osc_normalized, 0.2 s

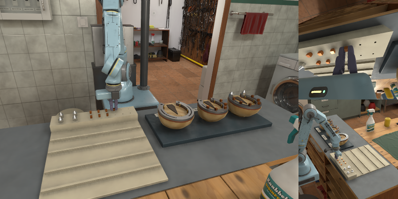R 363 -83 58, 0 0 -100, -1 100 0, 8. Base. Camera 1159 -196 486, -85 30 -44, 31 95 3

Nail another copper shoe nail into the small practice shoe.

[0.002, -0.004, 0.081, 0.000, 0.000, 0.000, 1.00, 0.000, 0.000, 0.000]
